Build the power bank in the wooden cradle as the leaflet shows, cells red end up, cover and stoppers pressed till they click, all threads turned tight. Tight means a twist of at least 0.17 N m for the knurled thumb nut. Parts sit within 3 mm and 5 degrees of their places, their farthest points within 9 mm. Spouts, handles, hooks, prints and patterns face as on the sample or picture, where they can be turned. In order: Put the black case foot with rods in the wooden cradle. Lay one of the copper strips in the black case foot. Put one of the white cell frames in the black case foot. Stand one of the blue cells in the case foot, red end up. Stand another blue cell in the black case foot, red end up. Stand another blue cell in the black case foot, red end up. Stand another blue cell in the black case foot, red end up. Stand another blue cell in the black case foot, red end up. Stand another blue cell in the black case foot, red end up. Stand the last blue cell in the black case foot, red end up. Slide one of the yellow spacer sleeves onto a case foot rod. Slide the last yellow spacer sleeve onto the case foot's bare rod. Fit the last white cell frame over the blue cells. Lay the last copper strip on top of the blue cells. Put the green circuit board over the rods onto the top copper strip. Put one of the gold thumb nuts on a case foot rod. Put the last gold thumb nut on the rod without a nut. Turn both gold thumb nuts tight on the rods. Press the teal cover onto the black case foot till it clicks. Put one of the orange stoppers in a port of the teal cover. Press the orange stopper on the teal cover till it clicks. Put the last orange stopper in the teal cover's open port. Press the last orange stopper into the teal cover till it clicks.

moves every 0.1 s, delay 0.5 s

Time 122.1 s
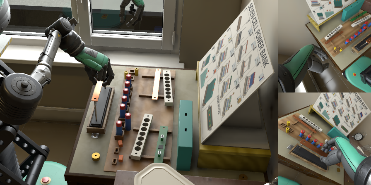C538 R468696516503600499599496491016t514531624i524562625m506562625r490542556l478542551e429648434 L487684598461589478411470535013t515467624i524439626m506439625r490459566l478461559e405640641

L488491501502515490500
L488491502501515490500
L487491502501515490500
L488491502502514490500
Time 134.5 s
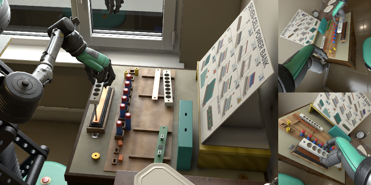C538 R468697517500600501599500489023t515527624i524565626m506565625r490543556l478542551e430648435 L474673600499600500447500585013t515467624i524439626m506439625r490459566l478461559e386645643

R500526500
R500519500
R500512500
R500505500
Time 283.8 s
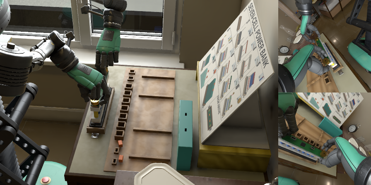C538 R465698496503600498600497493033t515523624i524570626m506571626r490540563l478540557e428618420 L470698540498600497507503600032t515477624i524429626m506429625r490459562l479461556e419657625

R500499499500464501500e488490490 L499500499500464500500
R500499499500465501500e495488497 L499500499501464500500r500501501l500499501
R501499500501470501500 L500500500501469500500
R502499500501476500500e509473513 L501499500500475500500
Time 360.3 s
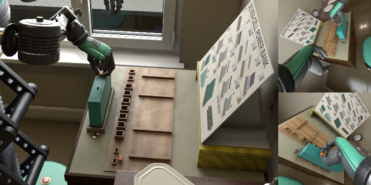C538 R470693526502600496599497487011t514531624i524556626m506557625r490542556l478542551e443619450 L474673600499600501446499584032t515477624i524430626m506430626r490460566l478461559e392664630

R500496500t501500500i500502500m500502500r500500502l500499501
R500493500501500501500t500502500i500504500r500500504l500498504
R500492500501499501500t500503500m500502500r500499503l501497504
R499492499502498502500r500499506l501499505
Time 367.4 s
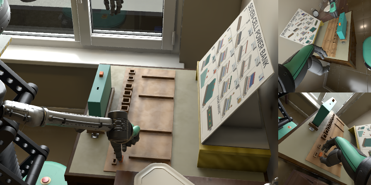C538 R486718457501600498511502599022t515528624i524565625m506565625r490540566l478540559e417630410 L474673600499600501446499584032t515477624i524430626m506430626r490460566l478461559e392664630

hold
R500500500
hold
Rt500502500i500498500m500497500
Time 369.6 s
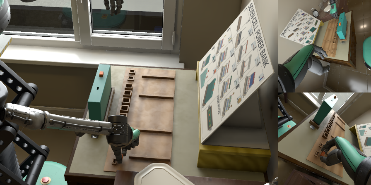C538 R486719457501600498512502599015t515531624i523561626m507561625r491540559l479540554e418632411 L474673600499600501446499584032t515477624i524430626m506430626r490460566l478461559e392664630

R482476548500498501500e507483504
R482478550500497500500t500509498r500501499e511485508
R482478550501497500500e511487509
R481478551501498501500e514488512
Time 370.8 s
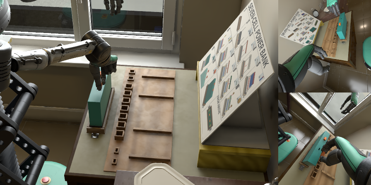C538 R468687506500600497504503600015t514531624i523561626m506561625r490542556l478542550e426610417 L474673600499600501446499584032t515477624i524430626m506430626r490460566l478461559e392664630

hold
hold
R500501500501499499500
R500502500502498498500
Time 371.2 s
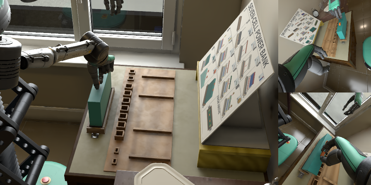C538 R467691508500600498504502600015t514531624i523561626m506561625r490542556l478542550e428612419 L474673600499600501446499584032t515477624i524430626m506430626r490460566l478461559e392664631

R499502500
R499502500501499500500
R500502500
R500502500
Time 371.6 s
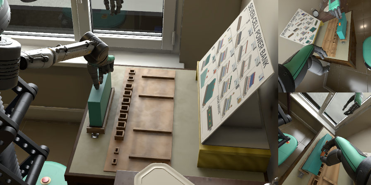C538 R467691508500600498504502600015t514531624i523561626m506561625r490542556l478542550e428612419 L474673600499600501446499584032t515477624i524430626m506430626r490460566l478461559e392664631

R500502500
hold
hold
hold
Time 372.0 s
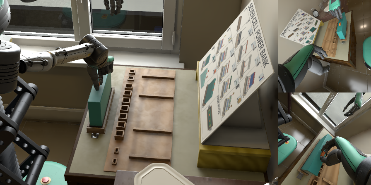C538 R467692508502600500501500600015t514531624i523561626m506561625r490542556l478542550e427614418 L474673600499600501446499584032t515477624i524430626m506430626r490460566l478461559e392664631

Rt500505499i500498499m500498499
Rt500501500i500499500m500499500
Rt500499500i500501500m500501500
Rt500498500i500502500m500502500
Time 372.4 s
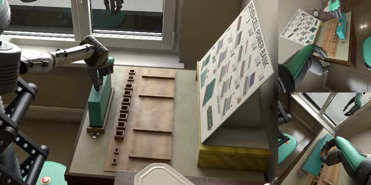C538 R467693508501600500501500600015t514531624i523561626m506561625r490542556l478542550e427614418 L474673600499600501446499584032t515477624i524430626m506430626r490460566l478461559e392664631

Rt500498500i500503500m500503500
Rt500498500
Rt500499500i500502500m500502500r500499502l500499501
Rt501500500r500497503l501497503
R500498500r500499506l500499504
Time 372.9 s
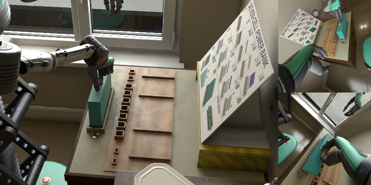C538 R467693508501600500501500600017t514530624i524562626m506562626r490542556l478542550e427614418 L474673600499600501446499584032t515477624i524430626m506430626r490460566l478461559e392664631

R500496500r500499504l500499503
R500494500500501500500r500500503l500499506
R500493500499503500500r500500502l501499504
R500493500499505500500r500500502l501500504
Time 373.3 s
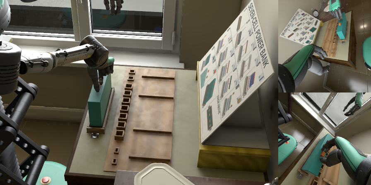C538 R467693508501600500501500600022t514528624i524565626m506564626r490542556l478542551e427614418 L474673600499600501446499584032t515477624i524430626m506430626r490460566l478461559e392664631

R500494501499506501500r500500502
R500496501499506501500r500500502
Rr500500502l500500501
hold
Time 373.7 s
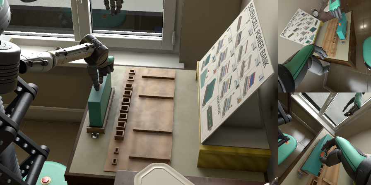C538 R467692508501600500502500600022t515528624i524565626m506565626r490540562l478539555e427614418 L474673600499600501446499584032t515477624i524430626m506430626r490460566l478461559e392664631

Rr500500501
hold
Rt500505500i500494500m500494500
R500501501499499500500
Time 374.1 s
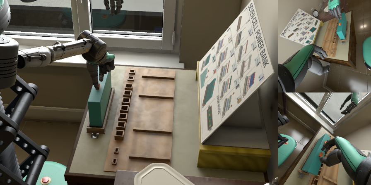C538 R467690508501600498510501599022t515528624i524565626m506565626r490540564l479539559e427611418 L474673600499600501446499584032t515477624i524430626m506430626r490460566l478461559e392664631

Rt500505500i500494500m500494500
R501501501t500505500i500494500m500494500
Rt500504500i500494500m500494500
R500500500t500504500i500494500m500494500
R499501500t500505500i500494500m500495500
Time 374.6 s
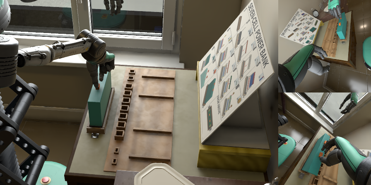C538 R467689509500600498511502599018t515530624i524563626m506562626r490540566l479539560e427610418 L474673600499600501446499584032t515477624i524430626m506430626r490460566l478461559e392664631

Rt500505500
R500503500t500505500m500498499
R500505499t500503499i499497499m500498499
R500508500t500507497i499496498m500497498r500501499l500500498
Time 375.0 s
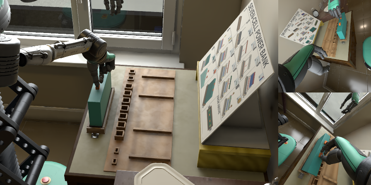C538 R467690509500600497510502599005t515536624i524555626m506555626r490540566l479539560e428610419 L474673600499600501446499584032t515477624i524430626m506430626r490460566l478461559e392664631

R500511500r500500497
R500512500500500501500t500509497i499495498m500498499l501500497
R500514499t501510497m500498499r500500497e502504502
R500515500t501511496i498494498r500500497l501501498
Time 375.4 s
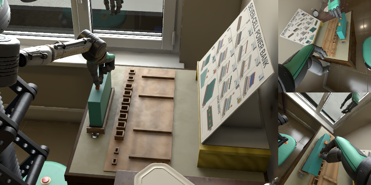C538 R467690509501600498510502599000t516538625i524551626m506551625r490540566l479539560e428611419 L474673600499600501446499584032t515477624i524430626m506430626r490460566l478461559e392664631

R500515500t501512496m500498499r500500497l500500498
hold
Ri498493497r500500497l500500498
hold
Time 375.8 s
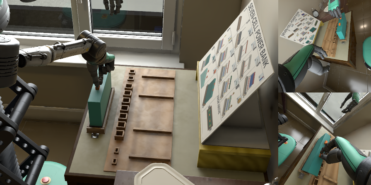C538 R467691509500600497510502599000t515537625i524551626m506548624r490540563l479539557e428611419 L473673600500600501446499584032t515477624i524430626m506430626r490460566l478461559e392664630

R500513500t500508497i499496498m500502500
R500509500t500493500i501510501m501516502r500500502l500500502
R500505500t499477501i500526501m501526503r500500504l500499504
R500501500t500471501i500530500m500528502r500499504l500499503
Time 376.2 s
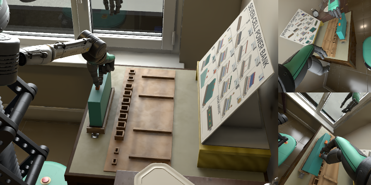C538 R467691509500600497510503599000t515538624i524552626m506547624r490540559l479540554e428610420 L473673600500600501446499584032t515477624i524430626m506430626r490460566l478461559e392664630

R499495496501501500500t500472500i499527498m500528502r500500502
R498488490500503499500t500487499i499512498m499518499r500500502l500500502
R496485477500506499500t500496499m500508499r500500502
R494487462500510499500t500501500m500502500e469490471
R492489451500512500500r500500502l500500501e461491467
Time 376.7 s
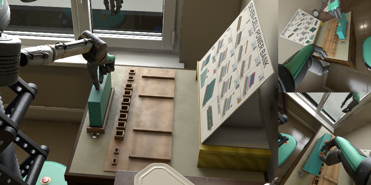C538 R467691509500600497510503599022t515527625i525567627m507561624r491540561l479539556e428611420 L474673600499600501446499584032t515477624i524430626m506430626r490460566l478461559e392664630

R492489447500513500500
R492489447500514501500
R492489447500514501500r499501501
R492489446500514500500
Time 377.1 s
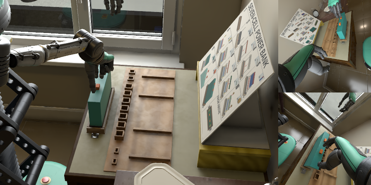C538 R466687502501600497516503599061t515508624i524585625m506585625r491539564l478539558e424609415 L474673601499600501446499584032t515477624i524430626m506430626r490460566l478461559e392664631

R491489446500514500500
R492488445500514500500
R492488445499514501500
R492489447499513501500
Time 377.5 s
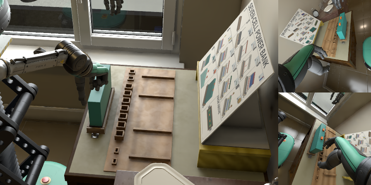C538 R463682477500600498538502593061t515509624i524585625m506584625r490540566l478539559e399608398 L474673600499600501446499584032t515477624i524430626m506430626r490460566l478461559e392664630

R493490450500512501500
R494491458500511500500
R495493469499508500500
R497496482499505501500
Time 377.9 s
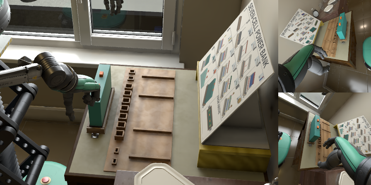C538 R460677458501600499554501584060t515509624i524585625m506584625r490540566l478539559e382613393 L474673600499600501446499584032t515477624i524430626m506430626r490460566l478461559e392664630

R500499492
hold
R500500500
hold
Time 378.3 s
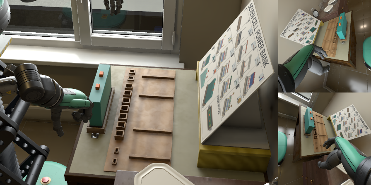C538 R457673439500600499567500574060t515509624i524585625m506584625r490540566l478539559e365619393 L474673600499600501446499584032t515477624i524430626m506430626r490460566l478461559e392664630

hold
hold
hold
hold
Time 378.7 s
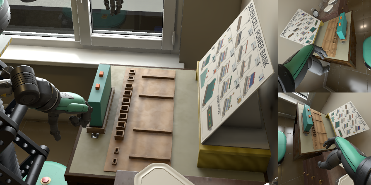C538 R456673435499600499570501572060t515509624i524585625m506584625r490540566l478539559e362620393 L474673600499600501446499584032t515477624i524430626m506430626r490460566l478461559e392664630

hold
hold
hold
hold
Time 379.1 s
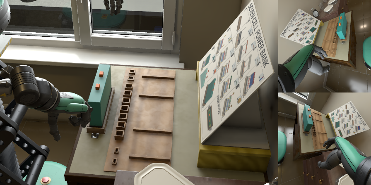C538 R456673435499600499570502572060t515509624i524585625m506584625r490540566l478539559e362620393 L474673600499600501446499584032t515477624i524430626m506430626r490460566l478461559e392664630

hold
hold
hold
hold
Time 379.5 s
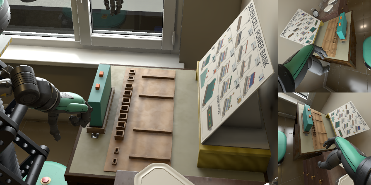C538 R456673435499600499569502572060t515509624i524585625m506584625r490540566l478539559e362620393 L474673600499600501446499584032t515477624i524430626m506430626r490460566l478461559e392664630

done
